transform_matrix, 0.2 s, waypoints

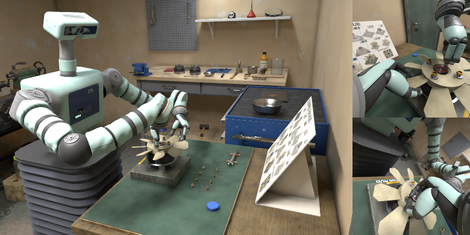R 432 -33 139, 0 0 -100, -53 85 0, 0, tips 15 29 90, 16 48 92, 6 37 61. L 463 75 120, -26 -59 -76, -92 40 0, 20, tips 13 -16 105, 13 -62 106, 5 -36 61. Base. Camera 885 -912 583, -37 87 -32, 93 37 -4
right matrix: -0.847 -0.531 0.003 0.432 -0.531 0.847 -0.004 -0.033 0.000 -0.005 -1.000 0.139; gripper: 0.000; thumb: 0.015 0.029 0.090; index: 0.016 0.048 0.092; middle: 0.006 0.037 0.061
left matrix: -0.304 -0.918 -0.256 0.463 -0.701 0.398 -0.592 0.075 0.645 -0.001 -0.764 0.120; gripper: 0.020; thumb: 0.013 -0.016 0.105; index: 0.013 -0.062 0.106; middle: 0.005 -0.036 0.061
base: 0.000 0.000 0.000

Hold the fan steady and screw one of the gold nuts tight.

right matrix: -0.916 -0.402 0.001 0.432 -0.402 0.916 -0.005 -0.034 0.001 -0.005 -1.000 0.139; thumb: 0.016 0.034 0.088; index: 0.016 0.044 0.090; middle: 0.006 0.037 0.058
left matrix: -0.304 -0.917 -0.256 0.463 -0.701 0.398 -0.592 0.075 0.645 0.000 -0.764 0.120; gripper: 0.019; index: 0.013 -0.059 0.106
